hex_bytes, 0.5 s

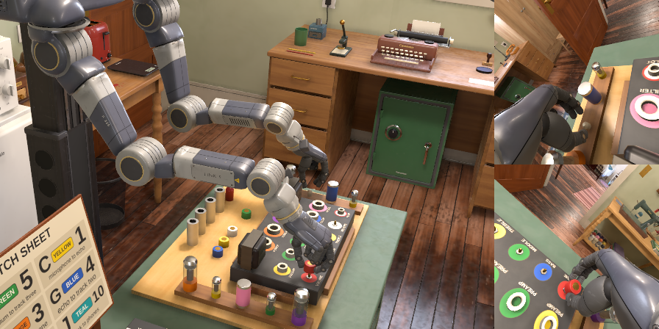R 189 819 1109, 0 100 0, 97 0 -24, 20, tips 15 28 124, 24 62 125, 6 63 125, -10 42 56, -22 42 51. L 233 844 1532, 0 100 0, -92 0 -40, 26, tips 15 -26 125, 24 -67 125, 6 -67 125, -10 -40 66, -21 -39 60. Base. Camera 1754, 3 46 89, 100 -6 0

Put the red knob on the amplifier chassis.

8017FF8D9800800800F32819802802800800800800800800800800800800800800800800800800800800BB1800800800800800800800800800800800800800800800800800800
